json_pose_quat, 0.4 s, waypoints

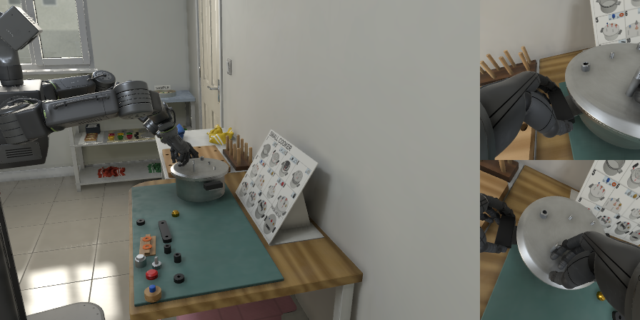R 547 -36 135, -18 30 -94, 83 -46 -31, 14, tips 13 28 104, 25 58 107, 5 52 106, -8 34 55, -18 33 50. L 610 55 94, 1 -50 -87, -100 -2 0, 57, tips 9 -14 104, 15 -84 104, 2 -84 104, -11 -72 102, -23 -72 92. Base. Camera 183 -1386 624, 40 86 -33, 91 -42 0
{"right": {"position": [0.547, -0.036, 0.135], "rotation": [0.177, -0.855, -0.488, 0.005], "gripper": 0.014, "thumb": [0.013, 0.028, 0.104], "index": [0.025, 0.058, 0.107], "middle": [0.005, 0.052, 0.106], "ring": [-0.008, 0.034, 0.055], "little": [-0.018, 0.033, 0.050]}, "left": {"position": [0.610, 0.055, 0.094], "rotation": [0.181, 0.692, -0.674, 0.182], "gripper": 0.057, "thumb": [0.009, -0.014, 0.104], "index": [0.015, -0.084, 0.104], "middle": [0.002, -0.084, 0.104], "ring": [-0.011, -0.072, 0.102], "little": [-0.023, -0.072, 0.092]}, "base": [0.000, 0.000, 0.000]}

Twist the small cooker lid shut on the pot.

{"right": {"position": [0.542, -0.042, 0.136], "rotation": [0.178, -0.851, -0.494, 0.007], "gripper": 0.016, "index": [0.026, 0.062, 0.107], "middle": [0.006, 0.051, 0.105], "little": [-0.017, 0.033, 0.049]}, "left": {"position": [0.610, 0.054, 0.091], "rotation": [0.236, 0.670, -0.664, 0.236], "gripper": 0.061, "thumb": [0.008, -0.013, 0.103], "index": [0.014, -0.087, 0.104], "middle": [0.001, -0.087, 0.105], "ring": [-0.012, -0.075, 0.102], "little": [-0.023, -0.074, 0.092]}, "base": [0.000, 0.000, -0.001]}
